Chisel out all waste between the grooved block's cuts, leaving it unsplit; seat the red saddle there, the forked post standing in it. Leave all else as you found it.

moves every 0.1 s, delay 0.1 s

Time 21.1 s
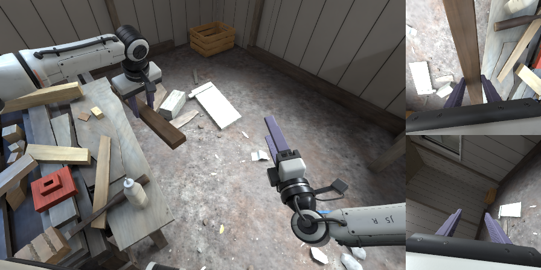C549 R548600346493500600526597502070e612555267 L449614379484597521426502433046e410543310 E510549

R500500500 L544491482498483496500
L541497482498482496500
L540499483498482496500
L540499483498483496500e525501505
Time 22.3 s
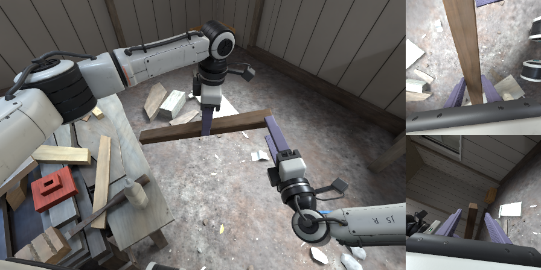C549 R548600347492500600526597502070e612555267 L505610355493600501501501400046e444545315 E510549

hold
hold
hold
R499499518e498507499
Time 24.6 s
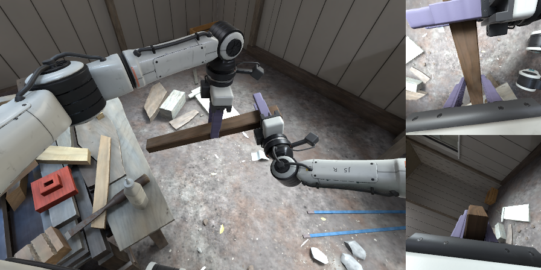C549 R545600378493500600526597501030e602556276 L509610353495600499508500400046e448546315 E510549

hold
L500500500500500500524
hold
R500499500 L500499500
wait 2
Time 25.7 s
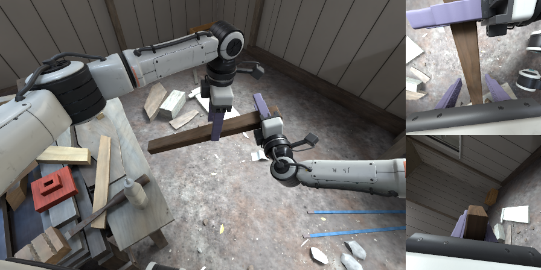C549 R546600378493500600528596502030e601557276 L509610353495600499508500400070e448546315 E510549

L498456499500504499500
L491464497500510498500
L485479495499515497500
L481492494499518497500e472497501
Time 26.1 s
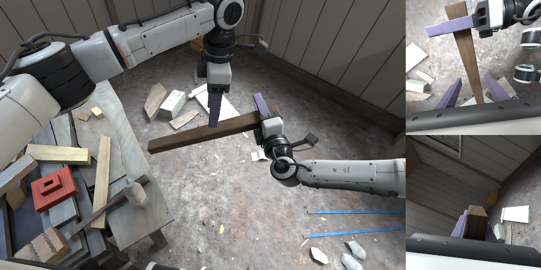C549 R546600378493500600528596502030e601557276 L507594353497600500498500400070e446539316 E510549

L480499493499519496500
L480501493499519496500
L480502493498518496500
L480501494498518496500
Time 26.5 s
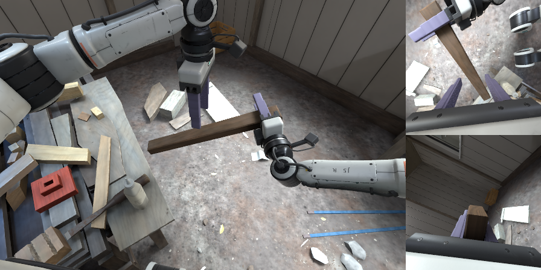C549 R546600378493500600528596502030e601557276 L499593350502600499473500404070e433540316 E510549

L480500494499519496500
L480501493499519497500
L480501493499518497500
L479501493499518496500
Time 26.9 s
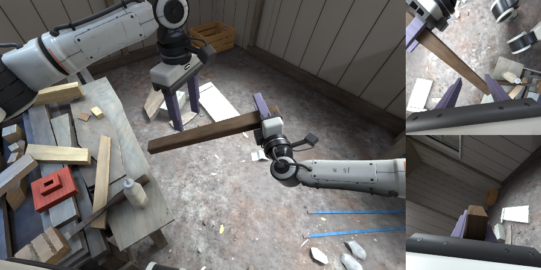C549 R546600378493500600528596502030e601557276 L489593347508600496444501417070e421542314 E510549

L479501493499519496500
L480501493498519496500
L480500493499519497500
L479501492499519497500
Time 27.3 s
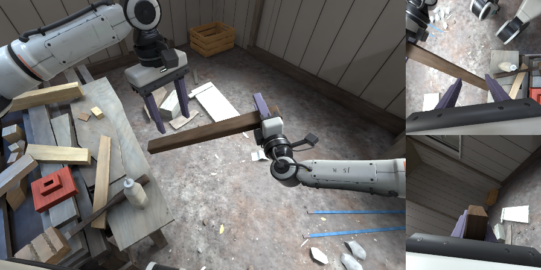C549 R546600378493500600528596502030e601557276 L480594344512599492423504436070e411544310 E510549

R511496498 L479501492499518496500
R530492495 L479502494499518496500e482499491
R544488493 L479504494499519496500
R548486492e532483476 L479506494499519496500
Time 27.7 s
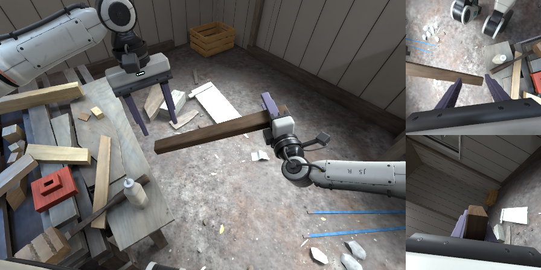C549 R554598376493500600528596502030e606555274 L471595341515598487409509460070e403545306 E510549

R547484492500502503500e528484476 L478509495499519497473
R546483491500503506500e525486475 L478510496499519497500
R546480490501506509500e523489473 L478511496499518496500
R544476490502508511500e520490474 L477513497499518496500
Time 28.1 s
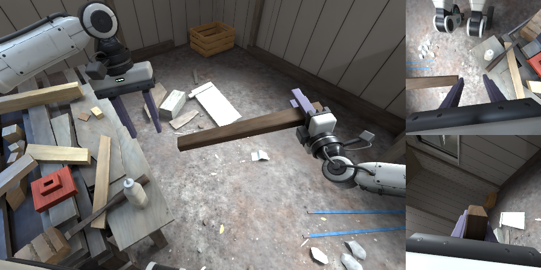C549 R574591372494500600524597502030e619547262 L462598339516597481402514487047e397546302 E510549

R542473489502510513500e516490477 L478513497499519496500
R541473489502511515500e515490477 L478513496499519497500
R539472489502511515500e513491478 L477512496499519497500
R538473488502511515500e512490478 L477513497499519496500
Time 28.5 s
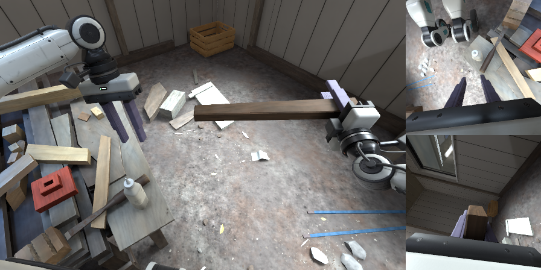C549 R592580367510496599507600503030e626543252 L452604338516596475403520515043e392548299 E510549

R538472488502510516500 L477513497499519496500
R538473488502510516500 L477512497500519496500
R539473488502511515500 L477512497500519496500
R538473488502511515500 L477513497499519497500
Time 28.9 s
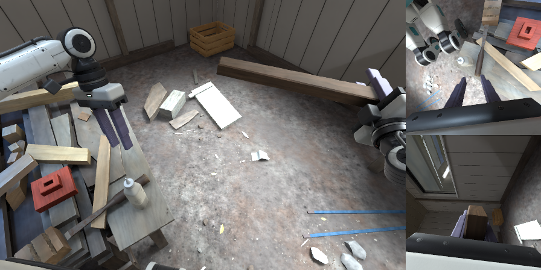C549 R609568361526496597487599507030e631539242 L442609337514594470413527541043e390549296 E510549

R538474488503510516500 L479519495499517497500
R538474487503510516500 L483529491500516497500
R529479490502508513500e504491486 L489539486500512498500
R513489495 L498546483
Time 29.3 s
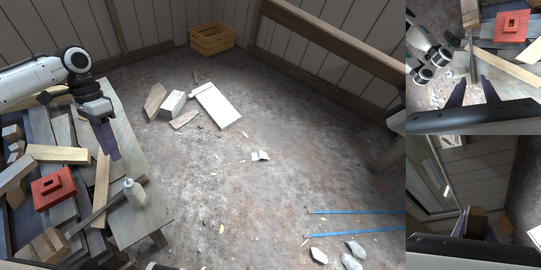C549 R625557356541499591469594515030e633537233 L434620334511593465427531561043e388552294 E510549

L502539486500501500500
R499500500500500502500 L503518493
L501503498
R500499500501500503500
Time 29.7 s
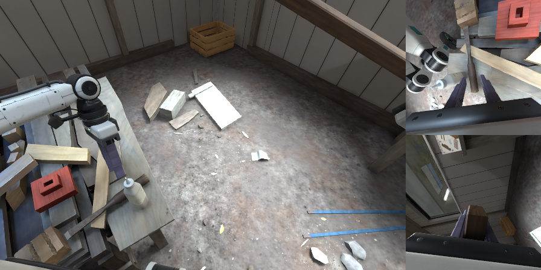C549 R627556355543500590467593515030e634535231 L434632329510593465429532563043e387557291 E510549

hold
R500499500500500503500
hold
hold
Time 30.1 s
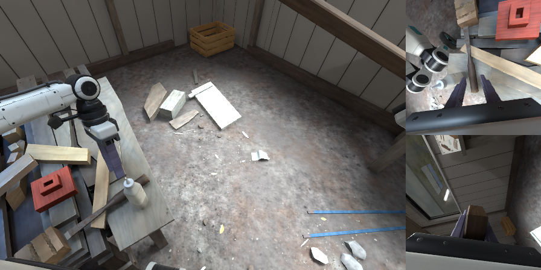C549 R627556355543500590467593515030e634535231 L434632329510593465429531563043e386557291 E510549

L504519492500500499500
L507538485e500510495
L507540483500500499500
L505531487501500499500
